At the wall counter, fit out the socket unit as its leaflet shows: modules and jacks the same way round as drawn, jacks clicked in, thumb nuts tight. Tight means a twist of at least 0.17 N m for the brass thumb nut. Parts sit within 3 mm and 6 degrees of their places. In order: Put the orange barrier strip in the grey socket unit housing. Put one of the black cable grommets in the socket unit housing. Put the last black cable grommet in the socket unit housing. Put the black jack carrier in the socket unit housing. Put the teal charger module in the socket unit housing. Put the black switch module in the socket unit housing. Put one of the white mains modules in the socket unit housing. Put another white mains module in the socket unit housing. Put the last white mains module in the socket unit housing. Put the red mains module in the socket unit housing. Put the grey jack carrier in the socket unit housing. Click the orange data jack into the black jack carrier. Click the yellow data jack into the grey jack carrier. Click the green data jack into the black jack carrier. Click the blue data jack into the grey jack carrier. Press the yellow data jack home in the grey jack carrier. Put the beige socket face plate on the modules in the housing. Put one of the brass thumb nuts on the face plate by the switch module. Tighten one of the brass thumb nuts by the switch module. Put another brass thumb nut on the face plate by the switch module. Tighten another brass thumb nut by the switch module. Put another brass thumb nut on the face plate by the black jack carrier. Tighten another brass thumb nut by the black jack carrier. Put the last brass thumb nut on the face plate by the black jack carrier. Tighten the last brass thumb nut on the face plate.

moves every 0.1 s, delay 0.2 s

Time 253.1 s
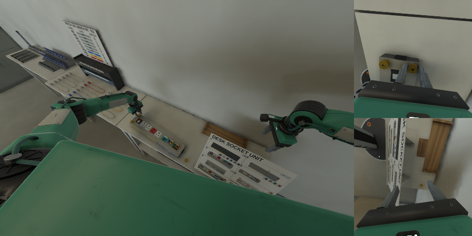C556 R605632306500600500520500598079e660551235 L420704398500600500551500586032e388600325 E514555

L500499499500444500500
L500499500500444500500
L500499499500445500500
L500499499500444500500
L500498499500443500500e503502501
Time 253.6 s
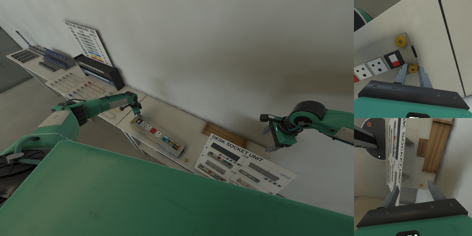C556 R605632306500600500520500598079e660551235 L420704398500600500453500588032e389602324 E514555

L500499498500444499500
L500499499500444499500
L499499499499444500500
L500499499500444500500e504504502
L500499499500445500500
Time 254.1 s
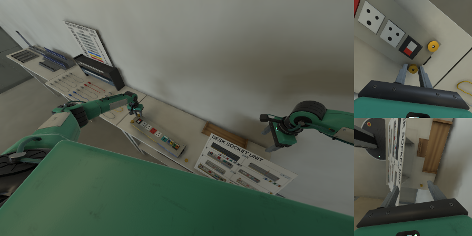C556 R605632306500600500520500598079e660551235 L420704398500600500400500504032e388604322 E514555

L500499499500444500500
L500499499500443500500
L500499499500444500500e503503500
L500499499500445500500
L500499499500448500484
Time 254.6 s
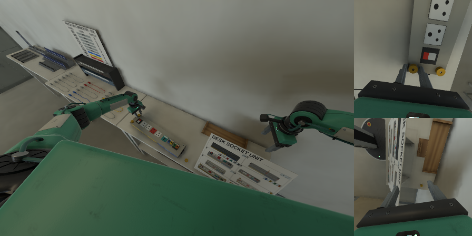C556 R605632306500600500520500598079e660551235 L420704398500600500446500416032e389606321 E514555

L500499498500471500500
L500499499501499500500
L500499499501526500500
L500499499501546500500e502496505
L500499499500555500500
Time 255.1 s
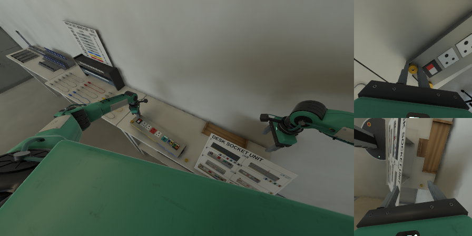C556 R605632306500600500520500598079e660551235 L420704398500600500506500400024e389607321 E514555

L500499499500556500500
L500499499500556500500
L500499499500557500500e502496504
L500499499500557500500
L500499499500556500500
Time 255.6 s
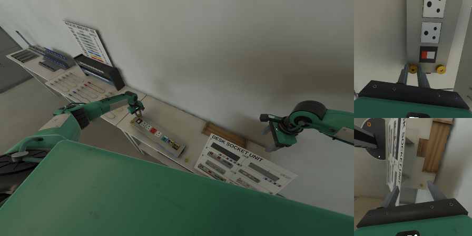C556 R605632306500600500520500598079e660551235 L420704398500600500423500436024e389605322 E514555

L500499499500556500500
L500499499500556500500e503496504
L500499499500556500500
L500499499500556500500
L500499499500556500500
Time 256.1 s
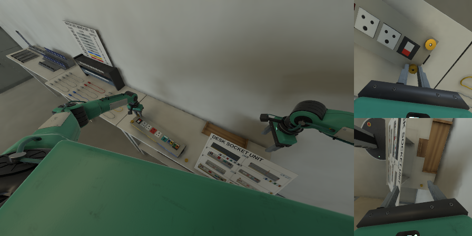C556 R605632306500600500520499598079e660551235 L420704398500600500406500534024e389603323 E514555

L500499499500556500500e503497504
L500499499500556500500
L500499499500556500500
L500499499500557500500
L500499499500556499500e503497504
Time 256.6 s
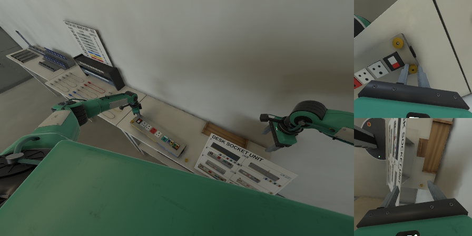C556 R605632306500600500520500598079e660551235 L420704398500600500481500598024e389602324 E514555

L500499499500556499500
L500499499501556500500
L500499499501556500500
L500499499501557500500
L500499499500556500500e504497504
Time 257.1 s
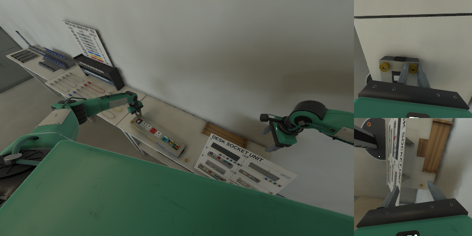C556 R605632306500600500520500598079e660551235 L420704398500600500574500567024e389600325 E514555

L500499499500552500500
L500499499500534500500
hold
hold
hold
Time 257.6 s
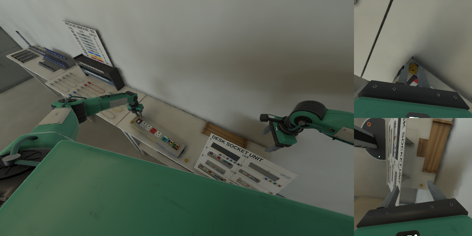C556 R605632306500600500520500598079e660551235 L420704398500600500599500483024e389599326 E514555

L500499499500496500510
L500499499500489500508
L500499499500472500500
L500499499500455500500
L500499498500445500500e502501501
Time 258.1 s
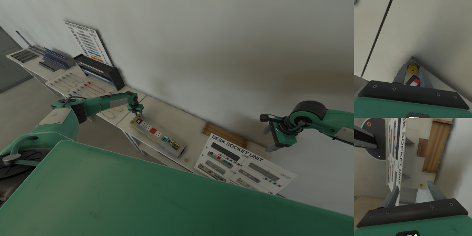C556 R605632306500600500520500598079e660551235 L420704398500600500599500489032e389600326 E514555

L500499498500443500500
L499498499500445500500
L499499499500444500500
L500499499500444500500e503503500
L501499499500444500500
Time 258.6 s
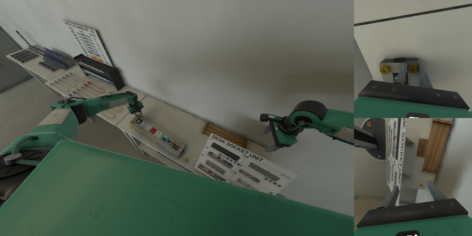C556 R605632306500600500520500598079e660551235 L420704398500600500568500573032e389600325 E514555

L500499499500444500500
L500499499500444500500e503503500
L500499499500445500500
L500499499500445500500
L499499498500444500500
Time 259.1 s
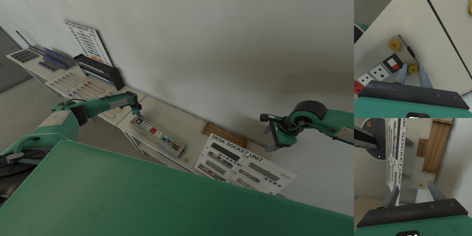C556 R605632306500600500520500598079e660551235 L420704398500600500472500596032e388602324 E514555

L500499499500444500500e503502501
L500499499500444500500
L500499500500444499500
L500499499500444499500
L500499498500444500500e503503500
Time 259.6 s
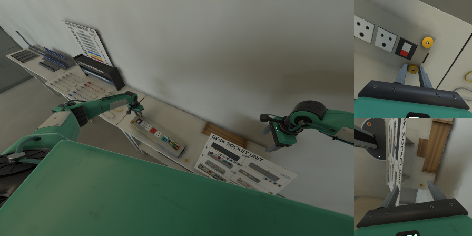C556 R605632306500600500520500598079e660551235 L420704398500600500403499526032e389603323 E514555

L500499499500444500500
L500498500500444500500
L500499499500444500500
L500499499500445500500e503503500
L500499499500444499500
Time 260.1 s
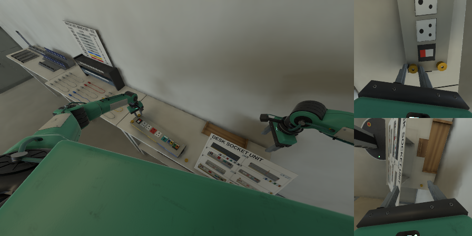C556 R605632306500600500520499598079e660551235 L420704398500600500428500430032e389605322 E514555

L500498499500448499484
L499499498500470500500
L500499499500498500500
L500499499500526500500
L500500499501546500500e503496505
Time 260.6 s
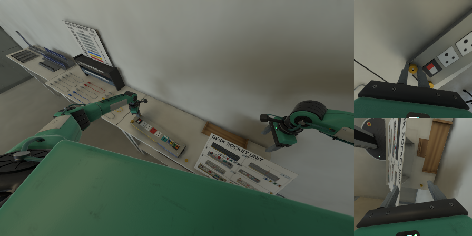C556 R605632306500600500520500598079e660551235 L420704398500600500507500400023e389607321 E514555

L500500499501555500500
L500500499500556500490
L500500499500556500500
L500500499501556500500e502496505
L500500499501556500500
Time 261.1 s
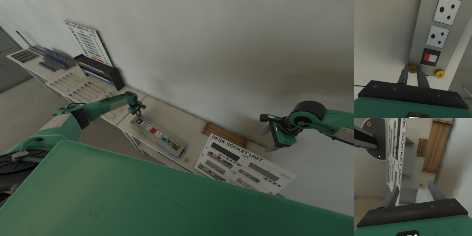C556 R605633306500600500520499598079e660551236 L420705398500600500436500423022e389606322 E514555

L500500499500555500500
L500500499500556500500
L500500499501556500500
L500500499501556500500e502497504
L500500499501555500500
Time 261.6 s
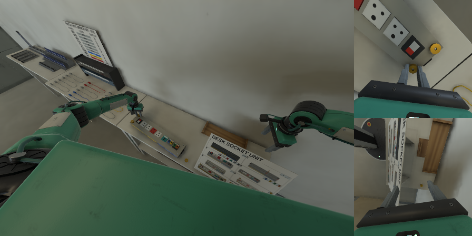C556 R605632306500600500520500598079e660551236 L420705398500600500401500514022e389604323 E514555

L500500499500555501500
L500500499501555501500
L500500499501556500500e503497504
L500500499500554500500
L500500499500547500500
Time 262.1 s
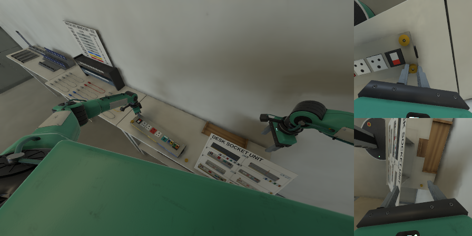C556 R605632306500600500520500598079e660551236 L420704398500600500461500592022e389602324 E514555

L500500499500538500500
L500500499500534500500
L500500499500533500500
L500500499500533500500
L500500499500533500500e503498503
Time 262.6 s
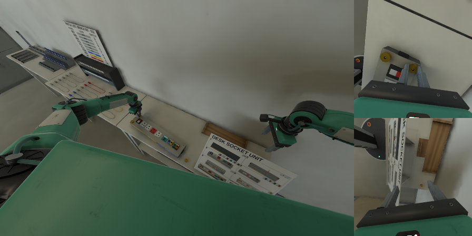C556 R605633306500600500520500598079e660551236 L420705398500600500540500592022e389601325 E514555

L500500499501533500500
L500499499500493500500
hold
hold
hold
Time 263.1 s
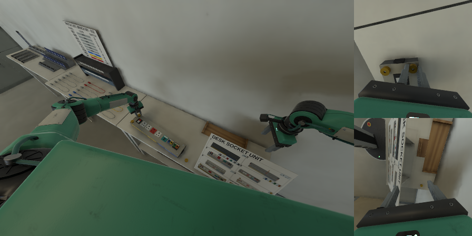C556 R605632306500600500520500598079e660551236 L420704398500600500573500569022e389600325 E514555

hold
L500499499500506500500
L500499499500512500500
L500499499500515500500
L500499499500515500500
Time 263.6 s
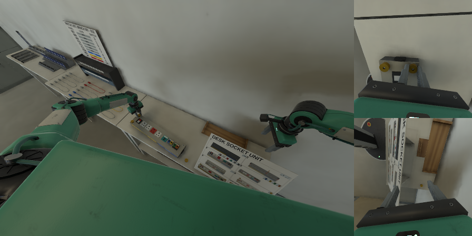C556 R605632306500600500520500598079e660551235 L420704398500600500570500572022e389601325 E514555

L500499499500510500500
hold
L500499499500502500500
hold
hold
L500499499500501500510
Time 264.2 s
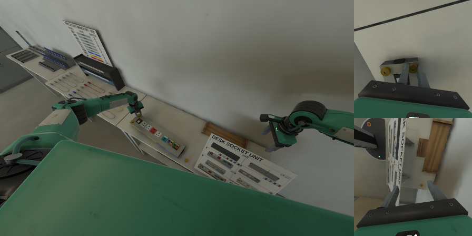C556 R605632306500600500520500598079e660551235 L420704398500600500580501560022e389601325 E514555

hold
hold
hold
L499498499
L499490499
L501481498501500500508
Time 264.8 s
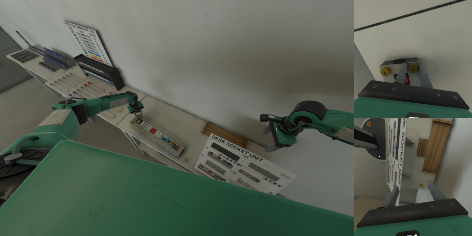C556 R605632306500600500520500598079e660551235 L420704398500600499581501559032e389601325 E514555

L508473492501497500500
L517470483500492500500
L529480472500486500500
L540493463499481499500
L547501457499479499500e501504498
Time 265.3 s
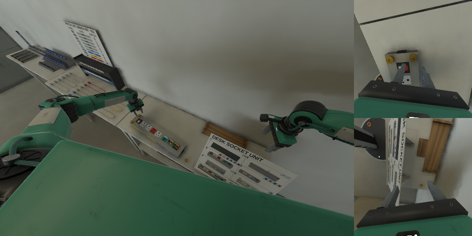C556 R605632306500600500520500598079e660551235 L425693394499600501576500565040e383596323 E514555

L547501458500478500500
L547501457500478500500
L546501457499478500500
L545500458499478500500
L546501457499478500500
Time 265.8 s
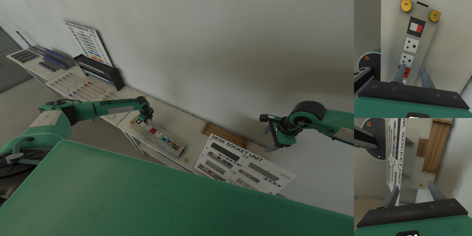C556 R605633306500600500520500598079e660551236 L449694372500600501546500589040e382598321 E514555

L545501458500479499500
L546501457500479499500e520520502
L545501458500478500500
L545500458500478500500
L546501458500478500500
